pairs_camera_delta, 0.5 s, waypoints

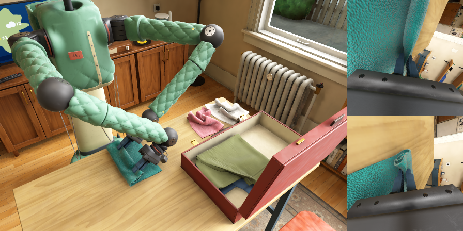R -170 246 1138, -70 71 -2, -45 -46 -77, 8. L -262 160 1247, -70 71 -3, -45 -47 -76, 9. Base. Camera 939, 1 -78 -63

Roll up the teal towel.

R: position x=-9 y=+4 z=-5 rotation rx=-0.1 ry=-0.1 rz=+0.1 grip=-4 | L: position x=-9 y=+3 z=-6 rotation rx=-0.1 ry=-0.2 rz=+0.2 grip=-3 | base forward=+0 left=+0 turn_left=+0.0
